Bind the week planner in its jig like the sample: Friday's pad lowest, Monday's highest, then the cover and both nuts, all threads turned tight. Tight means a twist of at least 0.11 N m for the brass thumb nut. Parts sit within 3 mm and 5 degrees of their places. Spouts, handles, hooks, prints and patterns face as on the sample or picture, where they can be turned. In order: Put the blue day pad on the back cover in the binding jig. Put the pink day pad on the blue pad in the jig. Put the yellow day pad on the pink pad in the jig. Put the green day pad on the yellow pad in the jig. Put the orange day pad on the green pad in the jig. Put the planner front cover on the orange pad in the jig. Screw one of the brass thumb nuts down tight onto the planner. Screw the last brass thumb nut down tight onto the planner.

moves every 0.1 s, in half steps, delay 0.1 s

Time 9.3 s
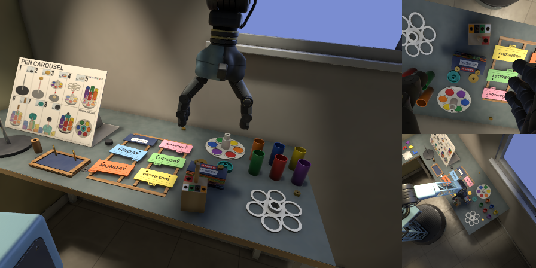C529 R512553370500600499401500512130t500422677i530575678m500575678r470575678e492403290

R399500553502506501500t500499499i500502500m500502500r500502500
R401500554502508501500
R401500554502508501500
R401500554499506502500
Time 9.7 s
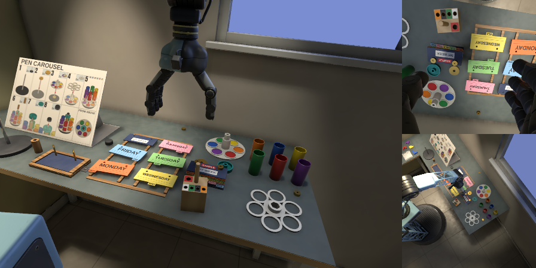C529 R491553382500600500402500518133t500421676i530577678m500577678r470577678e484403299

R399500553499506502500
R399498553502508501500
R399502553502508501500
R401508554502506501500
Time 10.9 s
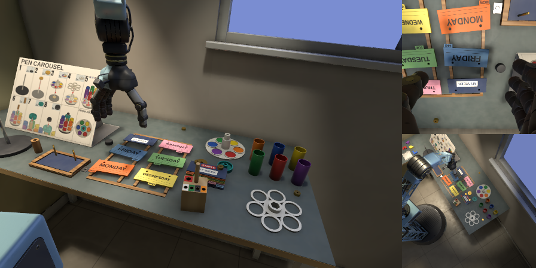C529 R443586407500600499404500529133t500421676i530577678m500577678r470577678e465425337

R502590499
R501574498
R502556499
R502540499
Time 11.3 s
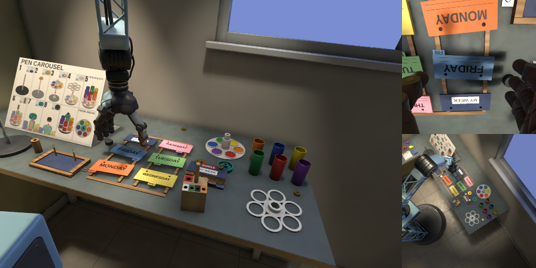C529 R443600407500600500404500529133t500421676i530577678m500577678r470577678e465435345

R501526498
R500512500
R500504500
hold
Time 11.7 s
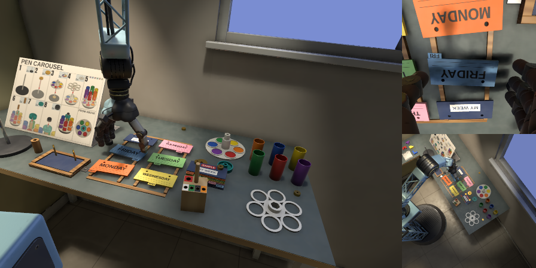C529 R443604407500600500404500529133t500421676i530577678m500577678r470577678e464437347

hold
R504506495
R507512490
R510520488499498502500
R509526490
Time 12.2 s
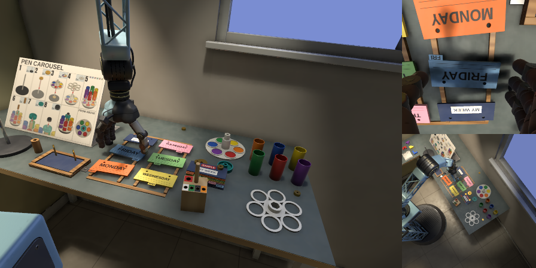C529 R444605406500600500404500529133t500421676i530577678m500577678r470577678e465438348

R506526493
R501522498
R498512499
R500506500
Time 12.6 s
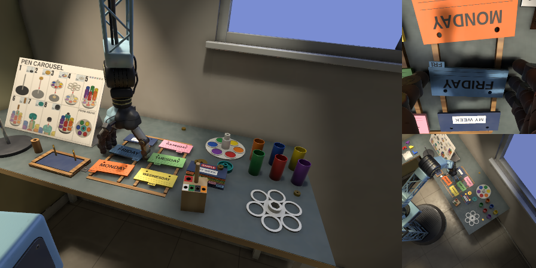C529 R445611405499600500404499528133t500421676i530577678m500577678r470577678e465441350

hold
hold
hold
Rt500504500i500497500m500497500r500497500
Rt500506500i500496500m500496500r500496500
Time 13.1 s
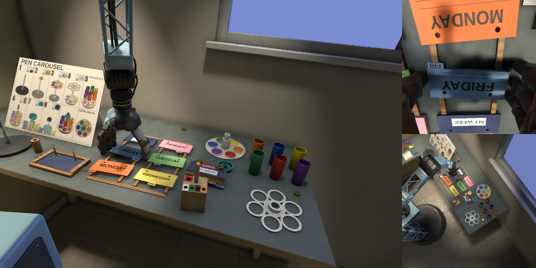C529 R445611405499600500404499528132t500422676i530577678m500577678r470577678e465441350

Rt500505500i500496500m500496500r500496500
Rt500498500i500496500m500501500r500501500
Rt500498500i500501500m500501500r500501500
Rt500502501i500499500m500498500r500498500
Rt500507501i500498500m500495500r500495500
Rt500508502i500497501m500495501r500495501
Rt500508501i500497501m500496501r500496501
Ri500497500m500495501r500496501
R500496500i500498500r500495501
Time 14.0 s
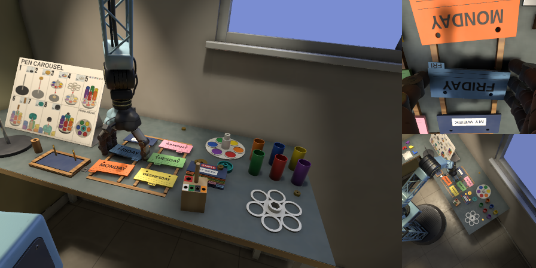C529 R445611405499600500404499528126t500425676i530571679m500574678r470574678e465441350

R500490500
R500478500t500506501
R500464500
R498446499
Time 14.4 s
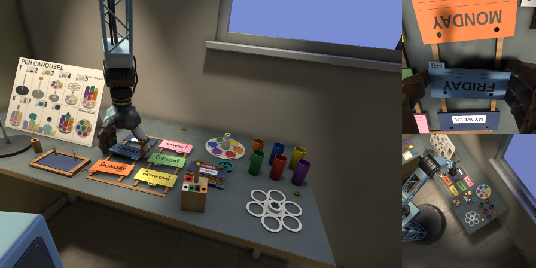C529 R445608405499600500404499528126t500425676i530569679m500574678r470574678e466438347

R496426499
R482424497
R462436493
R432460490500498500500
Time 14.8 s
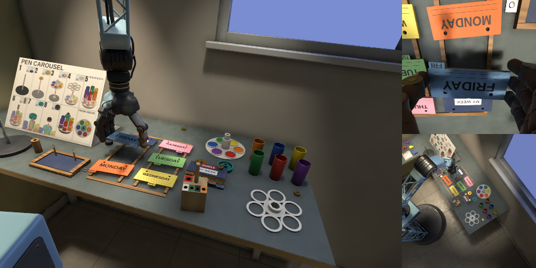C529 R442593404499600500404499528126t500425676i530569679m500574678r470574678e464428340

R410482488
R394496483498498499500
R391500482
R396500484499498502500
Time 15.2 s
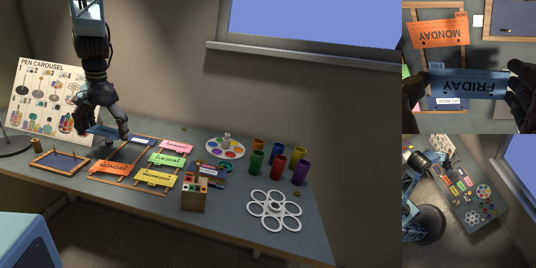C529 R423589401500600500404500527126t500425676i530569679m500574678r470574678e451426340

R405502484499496502500
R419508486
R432516490
R454522495
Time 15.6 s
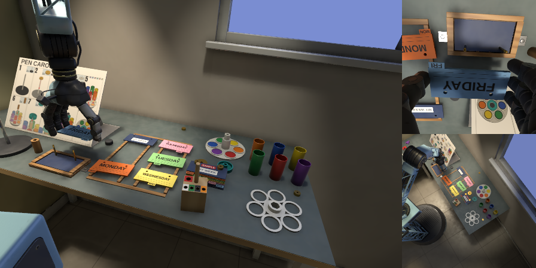C529 R404591398499600499403500525126t500425676i530569679m500574678r470574678e440428341

R474526496
R488522497
R496512499
R500504500
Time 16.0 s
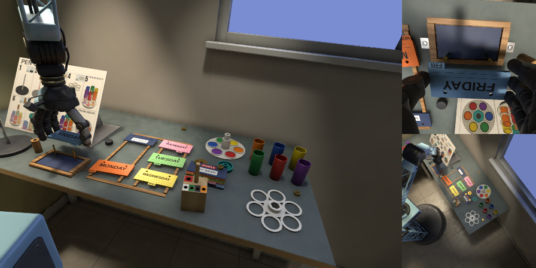C529 R398596398499600499403500525126t500425676i530569679m500574678r470574678e437431344

hold
hold
R501500498
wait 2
R497500489
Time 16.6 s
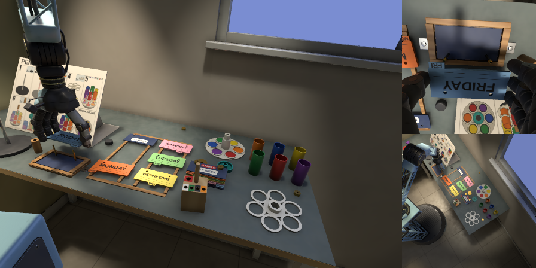C529 R398596398499600499403499525126t500425676i530569679m500574678r470574678e437431344

R495502476502498501500
R492502456502498499500
R491504445502498499500
R492506450
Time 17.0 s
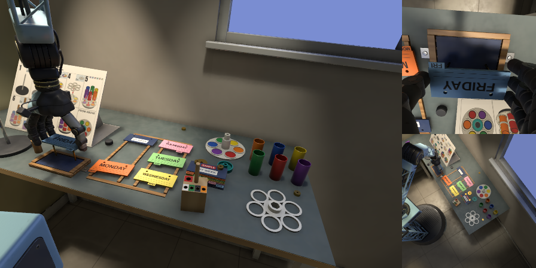C529 R397597389500600501403499524126t500425676i530569679m500574678r470574678e433428341

R494510463
R497512480501500498500
R498514493
R498520499
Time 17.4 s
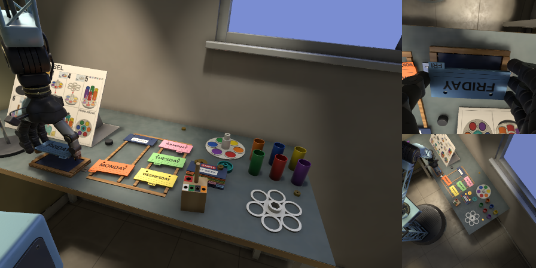C529 R396599384500600502403500524126t500425676i530569679m500574678r470574678e429428340

R502526501
R502532501
R500530500
R500522500
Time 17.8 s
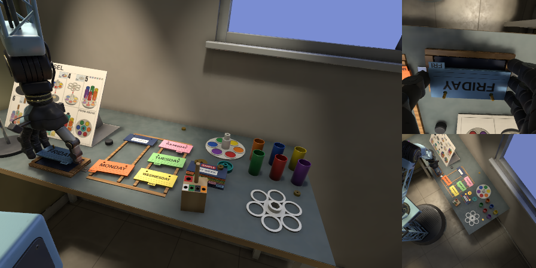C529 R396605384500600501403500524126t500425676i530569679m500574678r470574678e427432343

R500512500
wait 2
Rt500505501m500496501r500496501
Rt500502500m500499500r500499500
Rt500499500m500501500r500501500
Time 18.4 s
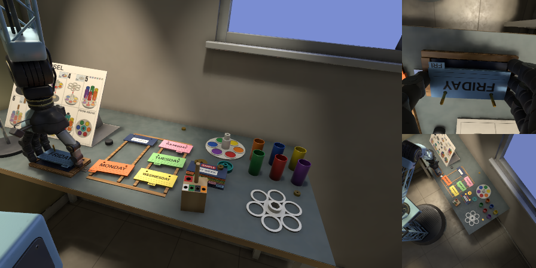C529 R396607384500600501403500524129t500424676i530569679m500576678r470575678e427433344

Ri500501500
Rt500499500i500502500m500501500r500501500
Rt500499500m500501500r500501500
Rt500497500i500504500m500503500r500503500
Rt500496500i500505500m500504500r500504500
Rm500502500r500502500
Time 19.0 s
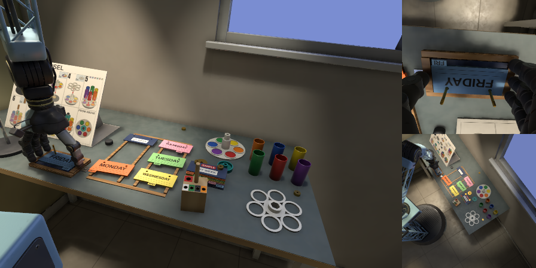C529 R396607384500600501403500524134t500421676i530573679m500578678r470578678e427433344

Rt500498500i500505500
Ri500504499
hold
Ri500502499
hold
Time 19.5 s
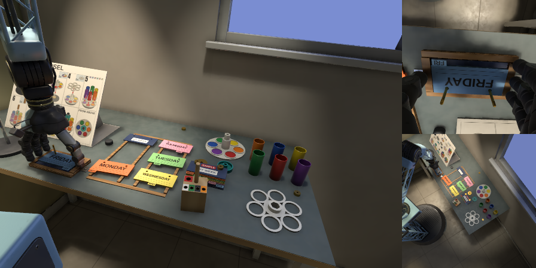C529 R396607384500600501403500524137t500419676i530578678m500579678r470579678e427433344

hold
R500488500
R501472498
R501448498
R504432501
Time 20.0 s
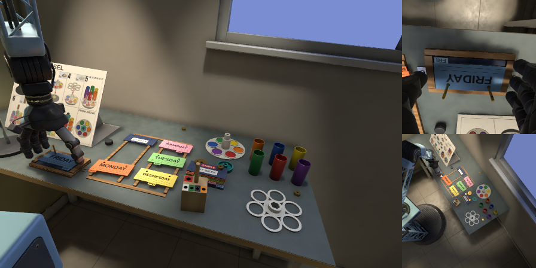C529 R396601384500600502403500524137t500419676i530578678m500579678r470579678e429429341

R519428508
R539438516
R569462529
R589486537
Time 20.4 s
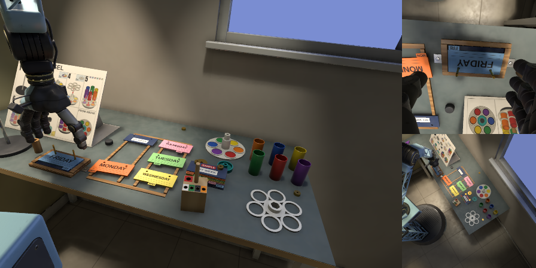C529 R404588387500600502403500524137t500419676i530579678m500579678r470579678e439421335

R602498543
R606500542
R606500542
R606500544
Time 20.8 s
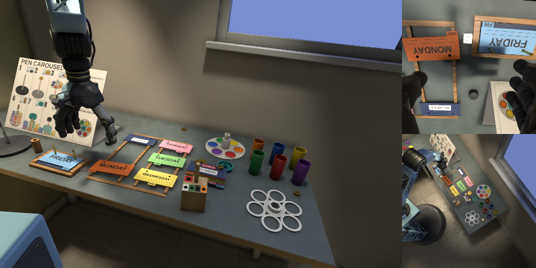C529 R426588397500600501403499524137t500419676i530579678m500579678r470579678e454423336

R606500544
R606500544500502500500
R605500541
R605500541
